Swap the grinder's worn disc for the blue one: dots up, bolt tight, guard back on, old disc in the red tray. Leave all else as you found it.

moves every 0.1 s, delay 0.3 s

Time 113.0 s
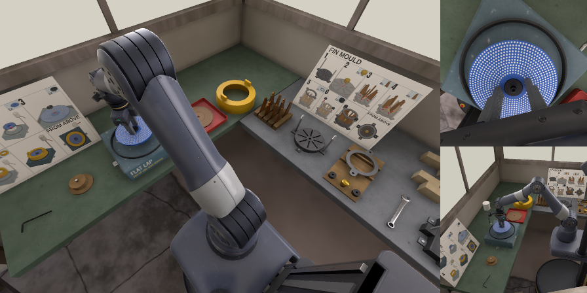C555 R415646371500600500484500599039e467545321

R501499500501442500500
R501499500501441500500
R501499499500442500500
R501499500500441500500
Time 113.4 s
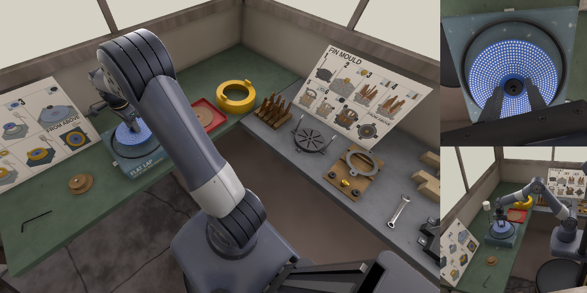C555 R414646371500600500413500549039e467545321

R501500500501445500461
R501499500501466500500
R501499499500488500500
hold
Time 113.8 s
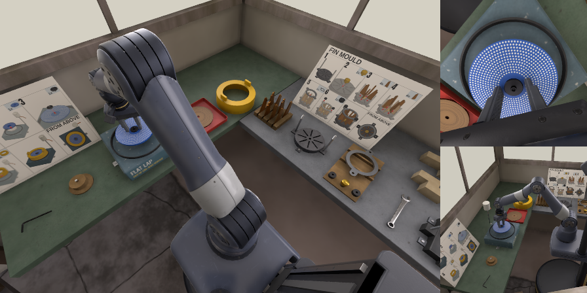C555 R415646371500600500411500454036e467545321

R501499500500504500500
R501499500500525500500
R501499500500548500500
R501499500500557501500
